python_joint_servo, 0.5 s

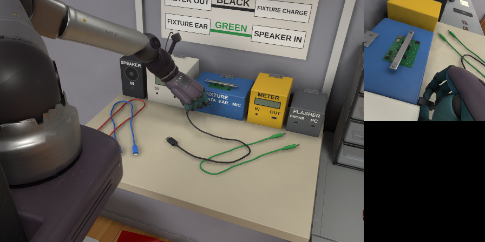R joints -40 88 -62 81 46 37 97, 635 -91 27, 37 -2 -93, -23 -97 -7, 2, tips 16 34 106, 18 58 108, 6 45 62, -10 43 55, -22 42 51. Torso joints 814. Base. Camera -256 -306 579, 80 23 -55, 28 -96 1
arm.servo_j([-0.691, 1.538, -1.088, 1.413, 0.799, 0.640, 1.695])
arm.gripper.move(0.002)
arm.move_thumb(0.016, 0.034, 0.106)
arm.move_index(0.018, 0.058, 0.108)
arm.move_middle(0.006, 0.045, 0.062)
arm.move_ring(-0.010, 0.043, 0.055)
arm.move_little(-0.022, 0.042, 0.051)
torso.move(0.814)
base.move(0.000, 0.000, 0.000)

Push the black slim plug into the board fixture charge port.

arm.servo_j([-0.704, 1.563, -1.111, 1.394, 0.779, 0.659, 1.726])
arm.gripper.move(0.000)
arm.move_thumb(0.021, 0.049, 0.098)
arm.move_index(0.022, 0.041, 0.097)
arm.move_little(-0.022, 0.041, 0.051)
